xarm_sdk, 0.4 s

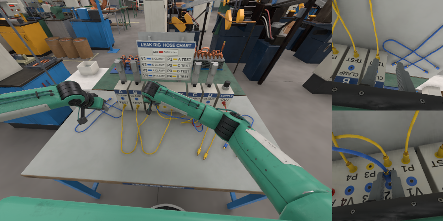R 707 110 940, 51 0 -86, -1 100 0, 14. L 573 377 1007, 50 -1 -87, 1 100 0, 35. Base. Camera 137 9 1462, 70 5 -71, 7 -100 0
right.set_servo_cartesian([707.2, 109.5, 940.5, -179.9, 30.9, -179.6])
right.set_gripper_position(105)
left.set_servo_cartesian([573.5, 376.8, 1007.1, -179.9, 30.0, 179.5])
left.set_gripper_position(267)
base.move(0.0, 0.0, 0.0)

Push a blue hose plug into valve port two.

right.set_servo_cartesian([711.4, 109.6, 938.7, -179.9, 30.9, -179.5])
right.set_gripper_position(1)
left.set_servo_cartesian([573.3, 376.9, 1007.1, -179.9, 30.0, 179.4])
